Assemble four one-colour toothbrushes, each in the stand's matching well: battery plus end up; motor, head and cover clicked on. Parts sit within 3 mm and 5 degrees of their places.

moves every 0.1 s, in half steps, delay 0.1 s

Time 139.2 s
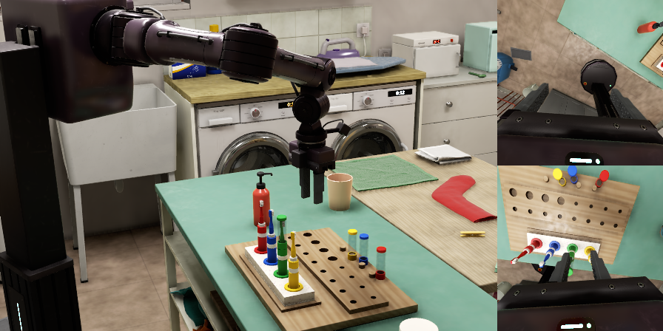C519 R532644608500600500555500416035e497549549 L403572743500600500569500428110e330493720

R589550508
R582558505
R581562506
R579568507
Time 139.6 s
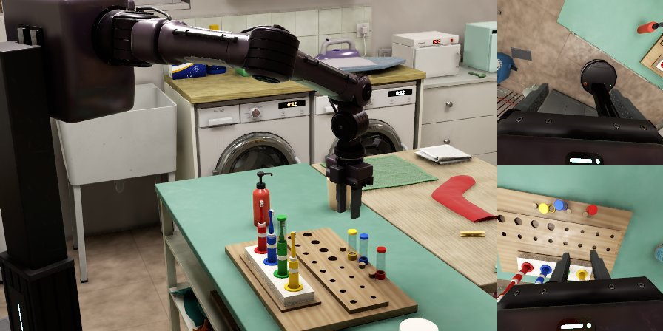C519 R553656611500600500554500416035e507552564 L403572743500600500569500428110e330493720

R572568508
R552560507
R531548502
R512526499
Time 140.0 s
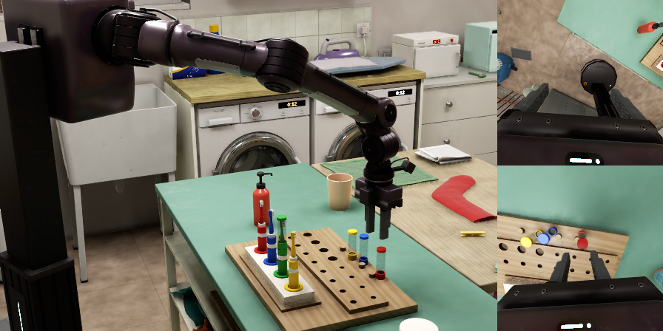C519 R568669612500600500555500416035e512562584 L403572743500600500569500428110e330493720

hold
hold
hold
hold
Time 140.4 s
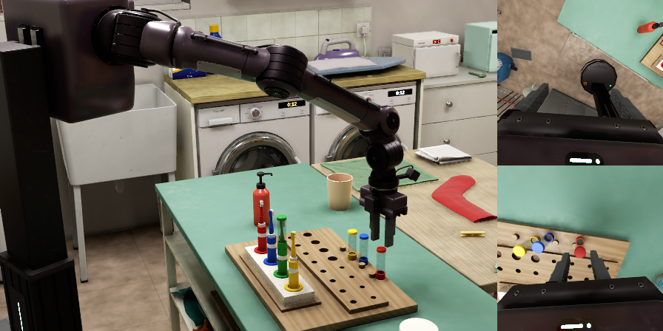C519 R571674613500600500555500416035e512565588 L403572743500600500569500428110e330493720

hold
R497510500500502500500
R496524498
R494542499
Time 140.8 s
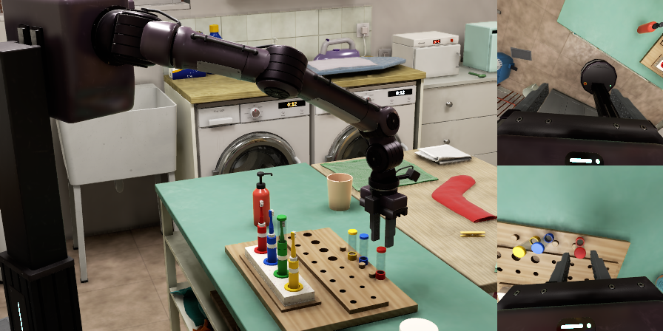C519 R572675613500600500554500416035e512565589 L403572743500600500569500428110e330493720

R497550500
R496538501
R496518501
R496506498
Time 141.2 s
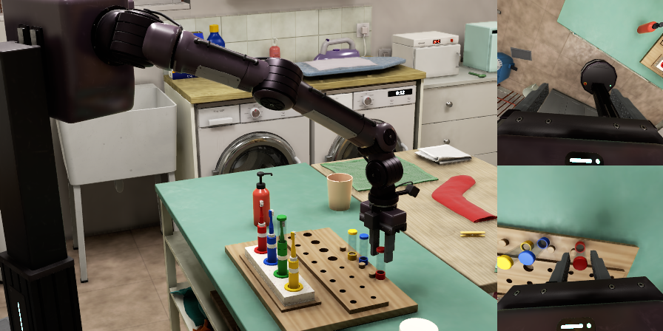C519 R571685613500600500554500416035e510573596 L403572743500600500569500428110e330493720

hold
hold
R496496498500500500464
hold
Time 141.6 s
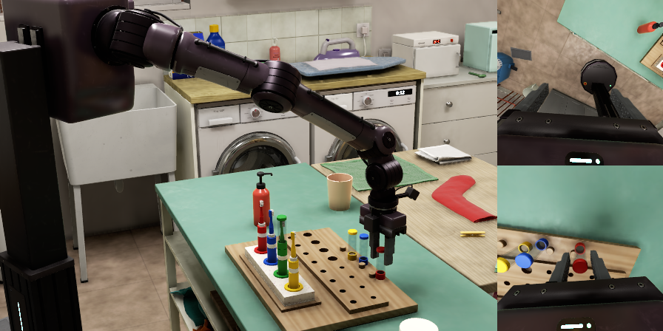C519 R571686613500600500554500416035e509574597 L403572743500600500569500428110e330493720

hold
hold
hold
hold
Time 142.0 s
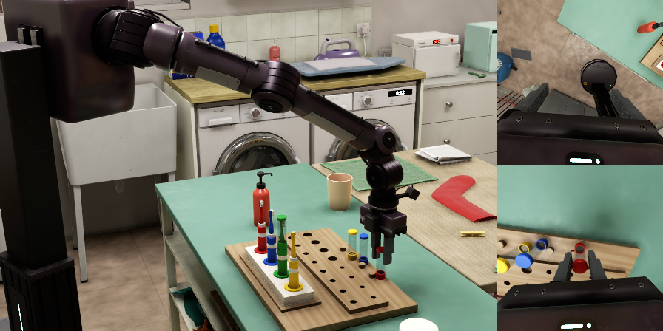C519 R572686613500600500554500416027e509575598 L403572743500600500569500428110e330493720

R494492499
R494472499
R493450500e514454465
R481428504
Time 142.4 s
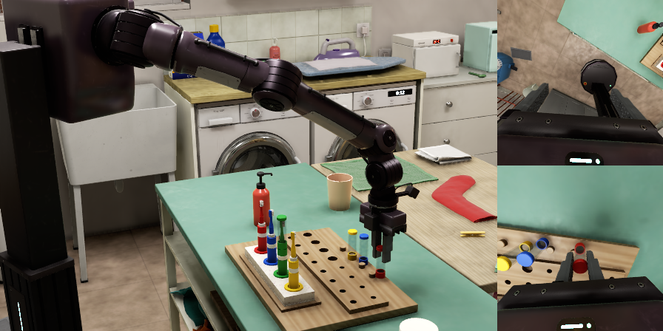C519 R571685613500600500554500416022e510572595 L403572743500600500569500428110e330493720

R464420511
R439424521
R419436531
R408444536
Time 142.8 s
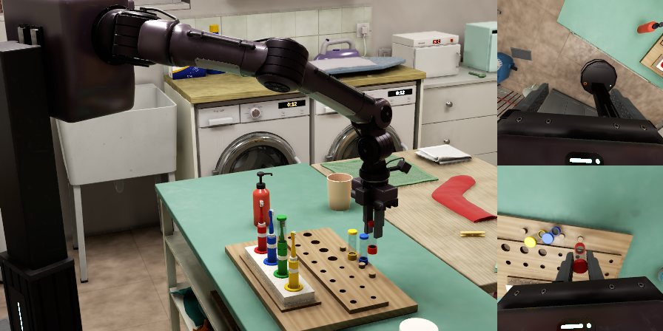C519 R564668615501600500554500416022e511559579 L403572743500600500569500428110e330493720

R405450539
R405452539
R404454537
R404456537e496484488
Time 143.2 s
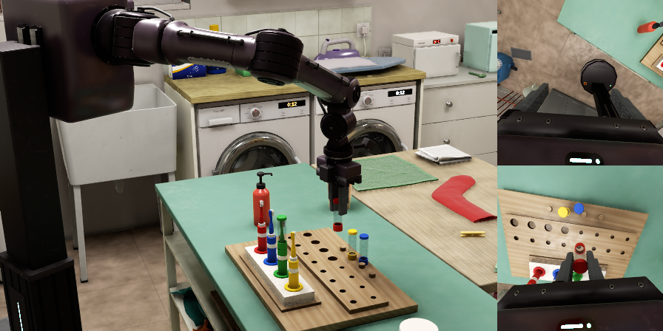C519 R547657622501600500554499416022e508554567 L403572743500600500569500428110e330493720

R404458537
R404460537
R404462537
R402464538
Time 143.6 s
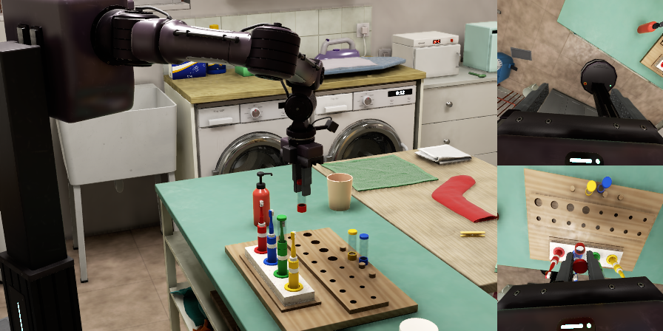C519 R523647631501600500554500416022e507551564 L403572743500600500569500428110e330493720

R408470536
R427482528
R451496518
R476502507
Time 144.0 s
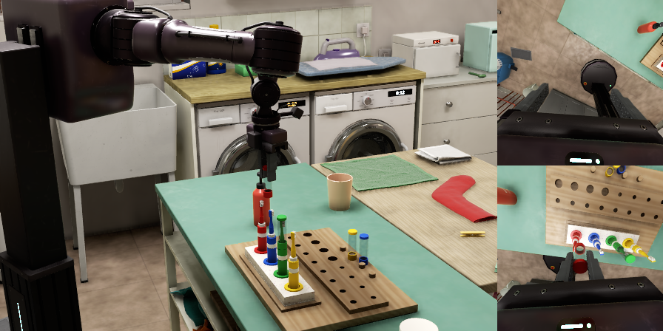C519 R504640639501600500554500416022e509551569 L403572743500600500569500428110e330493720

hold
hold
hold
hold
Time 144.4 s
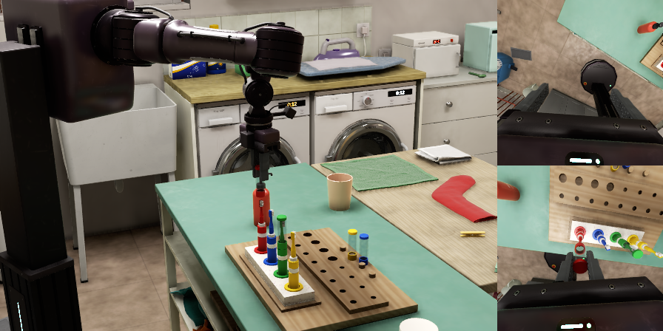C519 R501641640500600500554500416022e509552570 L403572743500600500569500428110e330493720

hold
R498506501
R500514500e503498505
R499520498
